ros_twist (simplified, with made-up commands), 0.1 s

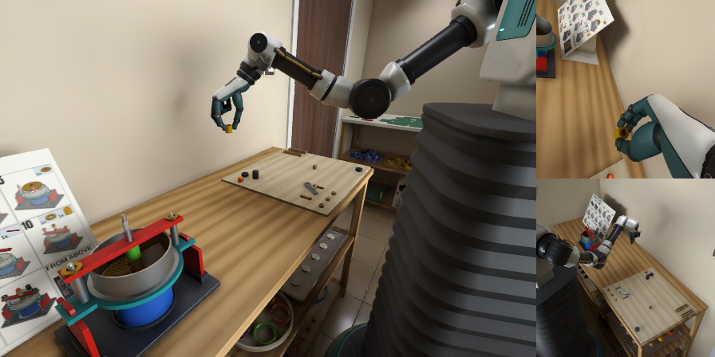R 639 -156 253, -1 0 -100, 91 40 -1, 14, tips 15 31 124, 25 60 125, 6 60 125, -10 43 56, -22 42 51. Base. Camera 370 560 425, 18 -89 -41, -98 -21 2

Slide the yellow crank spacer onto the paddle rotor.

twist: {linear: {x: 0.000, y: 0.000, z: 0.000}, angular: {x: 0.00, y: 0.00, z: 0.00}}
gripper: {position: 0.000}
thumb: {thumb_x: 0.000, thumb_y: 0.000, thumb_z: 0.000}
index: {index_x: 0.000, index_y: 0.000, index_z: 0.000}
middle: {middle_x: 0.000, middle_y: 0.000, middle_z: 0.000}
ring: {ring_x: 0.000, ring_y: 0.000, ring_z: 0.000}
little: {little_x: 0.000, little_y: 0.000, little_z: 0.000}
cmd_vel: {linear: {x: 0.026, y: 0.017}, angular: {z: 0.37}}
